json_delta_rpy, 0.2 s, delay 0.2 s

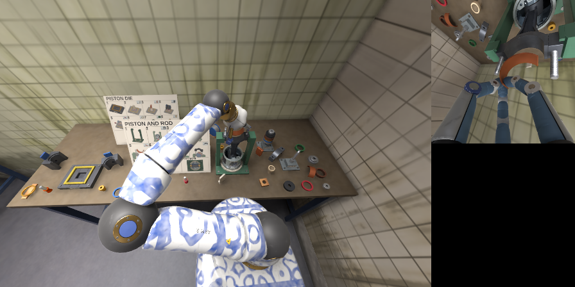R 459 -12 328, 44 -51 -75, 80 60 6, 0, tips 0 -6 145, 8 4 146, -5 3 145. Base. Camera 16 145 752, 63 -5 -77, -8 -100 0

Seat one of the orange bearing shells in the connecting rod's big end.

{"arm": {"position": {"x": 0.5, "y": 0.5, "z": -2.9}, "grip": 0.20}}
